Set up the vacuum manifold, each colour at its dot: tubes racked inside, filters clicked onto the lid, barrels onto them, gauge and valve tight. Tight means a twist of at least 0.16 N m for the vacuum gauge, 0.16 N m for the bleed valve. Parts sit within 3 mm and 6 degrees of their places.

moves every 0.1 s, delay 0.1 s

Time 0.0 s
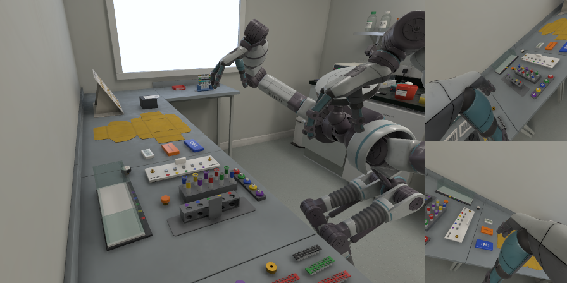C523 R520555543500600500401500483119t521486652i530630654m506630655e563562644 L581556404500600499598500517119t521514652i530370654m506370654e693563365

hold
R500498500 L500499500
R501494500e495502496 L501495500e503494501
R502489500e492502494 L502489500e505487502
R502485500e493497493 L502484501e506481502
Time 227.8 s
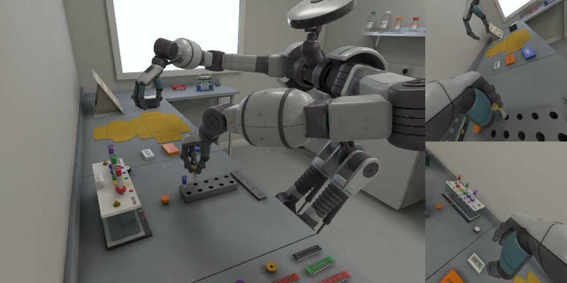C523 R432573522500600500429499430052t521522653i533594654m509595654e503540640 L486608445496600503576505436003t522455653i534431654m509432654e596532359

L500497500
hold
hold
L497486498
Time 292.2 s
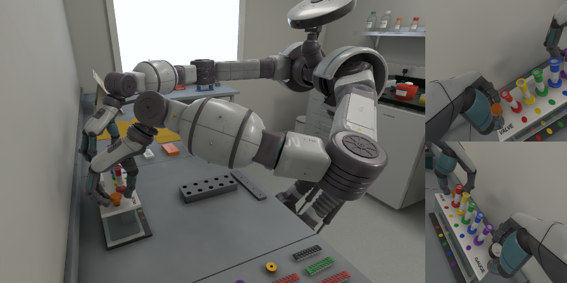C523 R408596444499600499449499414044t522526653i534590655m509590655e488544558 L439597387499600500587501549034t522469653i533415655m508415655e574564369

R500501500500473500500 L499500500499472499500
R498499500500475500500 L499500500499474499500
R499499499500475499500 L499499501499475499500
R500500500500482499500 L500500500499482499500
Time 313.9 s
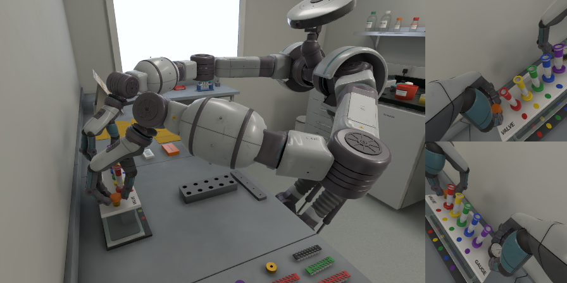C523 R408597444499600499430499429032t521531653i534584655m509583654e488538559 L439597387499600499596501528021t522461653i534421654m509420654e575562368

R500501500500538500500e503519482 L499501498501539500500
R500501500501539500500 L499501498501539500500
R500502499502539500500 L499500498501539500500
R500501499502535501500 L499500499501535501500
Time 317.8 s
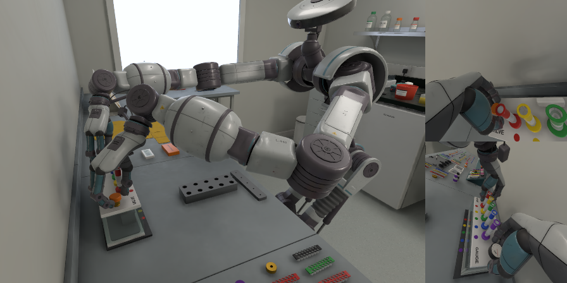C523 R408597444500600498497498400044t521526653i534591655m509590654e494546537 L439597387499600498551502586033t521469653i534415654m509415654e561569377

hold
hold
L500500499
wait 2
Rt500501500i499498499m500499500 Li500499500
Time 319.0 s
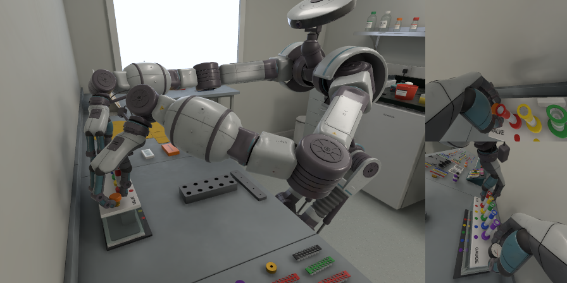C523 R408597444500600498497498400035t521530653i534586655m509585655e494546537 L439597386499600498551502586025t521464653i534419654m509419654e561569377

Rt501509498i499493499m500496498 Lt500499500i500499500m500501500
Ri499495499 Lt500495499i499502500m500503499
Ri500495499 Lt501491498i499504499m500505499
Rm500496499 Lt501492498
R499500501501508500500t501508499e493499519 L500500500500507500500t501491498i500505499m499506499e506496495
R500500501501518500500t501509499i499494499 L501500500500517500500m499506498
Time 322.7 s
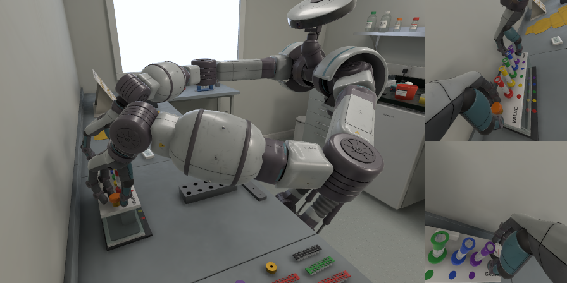C523 R408598443498600501402499482043t521526653i534590655m509590654e490543550 L439598385499600500594501467033t522468653i533416654m509414655e573566369

R499499501499460499500e496500521 L500499502499460500500
R499502500499462499500e498496513 L499501501499462501500
R498499500498465500500 L498500501499465501500
R499498500498467499500 L499499501499466500500
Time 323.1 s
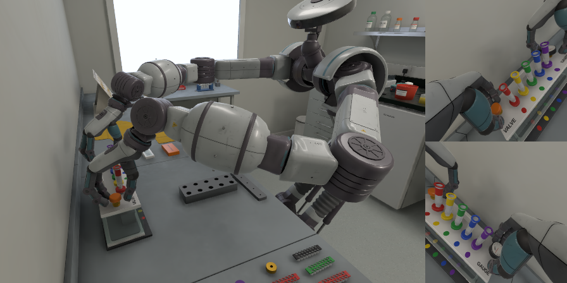C523 R408597444498600501427499431044t521526653i534590655m509590654e488542559 L439597386499600500597501524034t522469653i533415654m509414655e576565368

R499500501499469499500 L500500502499468500500
R498499500499471499500 L499499501499471500500
R499500499500474499500 L499500500500473499500
R500500499500475500500 L499500500500474499500
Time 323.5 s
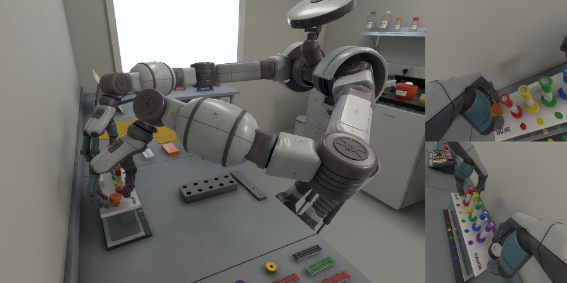C523 R408597444499600499465499406044t521526653i534590655m509590654e489548554 L439597386498600499576502565034t522469653i533415654m509414655e569566372

R500500499500476500500 L499500501499476499500
R500500500500484500500 L500499501499484499500
hold
hold
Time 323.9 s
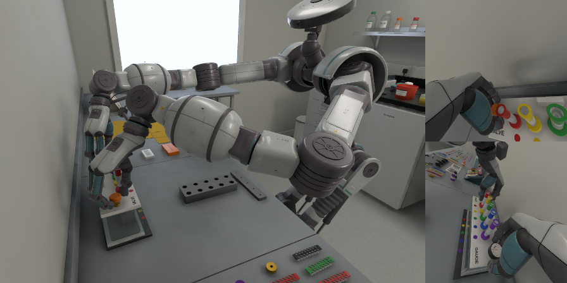C523 R408597444500600498496498400044t521526653i534590655m509590654e494547538 L439597387499600499552501586034t522469653i533415654m509414655e561568377

L500499501499500500500
hold
Ri500499500m500499500 Lm500502499
Rt500504500i500495500m500496500 Lt500496500i500504500m500505499
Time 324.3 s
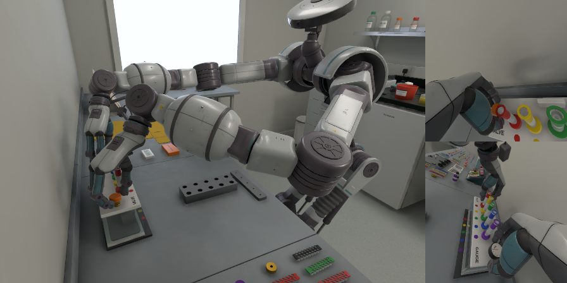C523 R408597444500600498497498400044t521526653i534590655m509590654e494546537 L439597387499600499551502586034t522469653i533415654m509414655e561568377

Lm500505500
Ri500495500m500495500 Li500504500
Rt500503500i500495500m500495500 L500500500t500497500i500504500m500504500
Ri500499500 Li500504500m501505500
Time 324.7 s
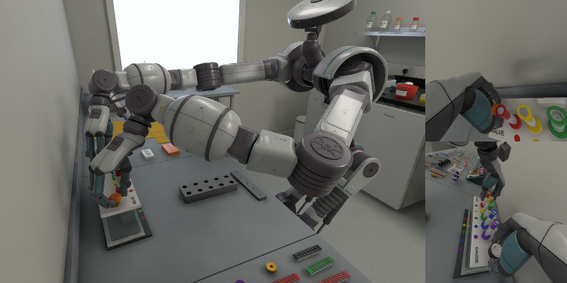C523 R408597444500600499497499400036t521530653i534586655m509585654e494546537 L439597386499600499551502586026t522465653i533419654m509419654e561568377

Rt500501500i500499500m500499500 Lt499497500i500499500m501501500
Rt500506499i499497499m500498499 Lt500497499i500501499m500501499
Rt501511498i499494498m500496498 Lt500492498i500504499m499503498
Rt501508498 Lt501488496i499507498m499506497
R499499500500501500500t501509499i499494499m500495499 L500500500500501500500t501489497
R499499500500509500500e492498522 L500500500500509500500t501489497m500507498
R500500501500519500500t501509498i499494499 L500500500500519500500i499506499
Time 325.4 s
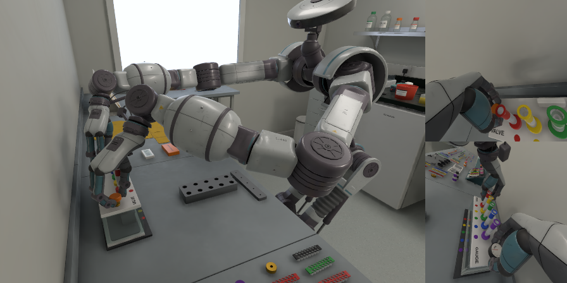C523 R408597444500600499496499400033t521531653i534584654m509584654e494546537 L439597386499600499551502586021t522463652i534421654m509421654e561568377

R501501502500524500500t501511498 L501500500500525500500m500506499e519495487
R501501501499525500500t501512497i499493498m500494497 L500500500501526500500t500488497m500505498
R501501500499527500500t501512497i499492498m500493497 L500500499501527500500
R501501500500530500500 L500501499501530501500e521493487
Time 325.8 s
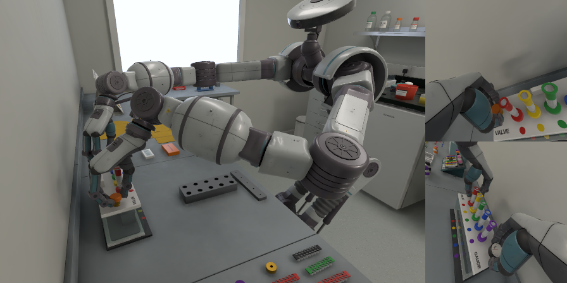C523 R408597444499600499466499406032t521532653i534584655m509584655e489545553 L439597386500600498575501566021t523463652i533421654m509422654e568566372

R501501501500532500500m500493498 L500501500501532501500
R501501500500533500500e499491506 L501500499501534501500
R500501500500536501500e500506497 L500501499501536500500
R500501500501538501500e503517488 L499501499501539500500
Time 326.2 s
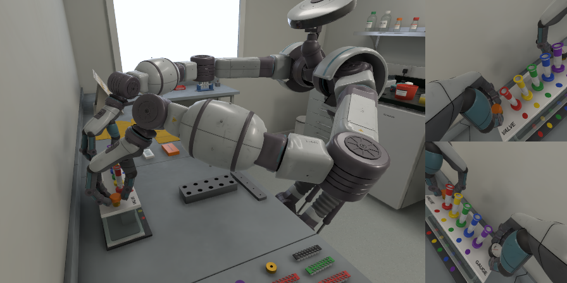C523 R408597444500600499428499430032t521532653i534584654m509584654e488540559 L439597386499600499597501525021t523463652i533421654m509422654e575564368

R500501500501540501500e505518478 L499501499501540500500
R500501499501540500500 L499501499501540500500
R500501500501540500500 L499501499501540500500
R500501500501532501500 L499501499501532500500
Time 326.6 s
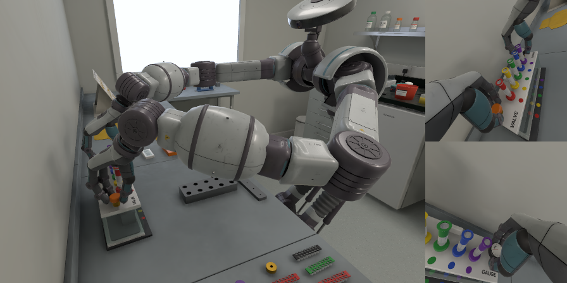C523 R408597444499600499402499479032t521532653i534584654m509584654e490546551 L439597386499600499595501468021t523463652i533421655m509422654e574564369

R500501500501517501500 L499501500501516500500
hold
Rt503513497
Lt498491498i499505499m500504499
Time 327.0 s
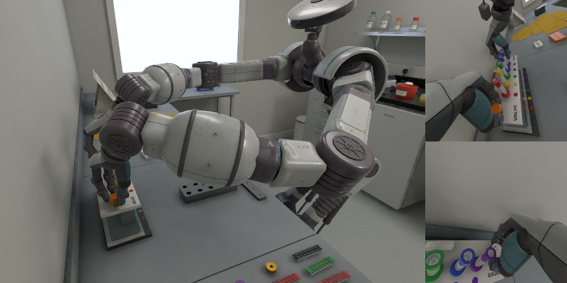C523 R408597443499600499400499509032t521531653i534584654m509583654e492545543 L439597386498600501582502443021t523463652i533421655m509422654e568565372

Rt501506499i499496499m500497499 Lt499495499i500502499m500502499
Rt499500500i500499500m500501500 Lt500499500i500501500m500501500
Rt499499500i500501500 Lt501500500i500499500m500499500
Rm500501500 Lt500501500
Rt499499500i500501500m500501500 Li500499500m500499500
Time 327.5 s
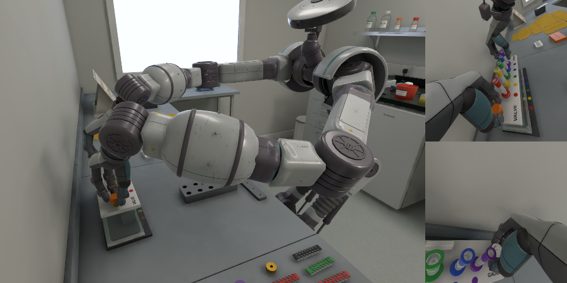C523 R408597444499600500400499508035t521530653i534585655m509585654e492545543 L439597386499600501582502443024t523465653i534420655m509421654e568565372

Ri500501500m500501500 Lt500501500i500498500m500498500
Rt500496500i500504500m500504500 Lt500503500i500496500m500496500
Lt500503500
hold
Rt500499500m500502500 Lt499501500i500499500m500498500
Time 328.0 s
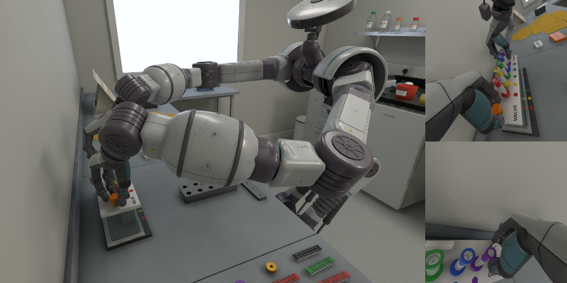C523 R408597444499600500400499508042t521526653i534589655m509588654e492545543 L439597386499600501582502443031t523468653i534416655m509417654e568565372

R500500500500491500500 L500500500500491500500t499501500i500499500
R500500500500476500500e493501525 L500500500500476500500e518495489
R499500502500465500500 L501500501499465500500t499501500m500499500
R500498503499461500500e492501534 L501498502499461500500e517499491
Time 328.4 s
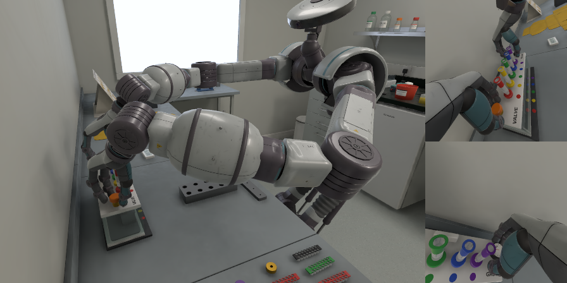C523 R408598443498600501401498486044t521526653i534590655m509590654e491545547 L439598386499600501593501463033t522469653i534415655m509415654e571564370

R500499502499461499500 L501499502500461501500
R499499501499461499500 L500500501500461501500
R499501500499463499500e499511510 L500501500500463500500
R498500500499465500500 L499500501499465500500
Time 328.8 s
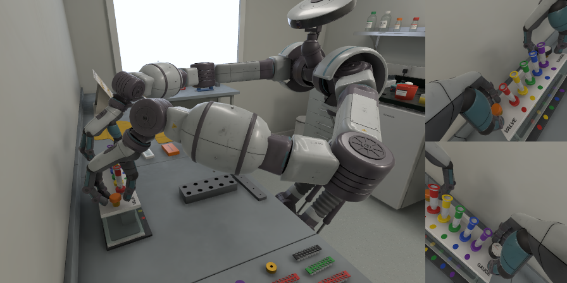C523 R409597444499600500424499435044t521526653i534590655m509590654e488548558 L439597386499600500598501519034t522469653i534415655m509415654e576564368

R499499500499466499500e503506492 L499500501499466500500
R499499500499468499500 L499500502499468500500
R499498500499471499500 L500500500499471499500
R499501500499474499500e506497471 L500501500499473499500
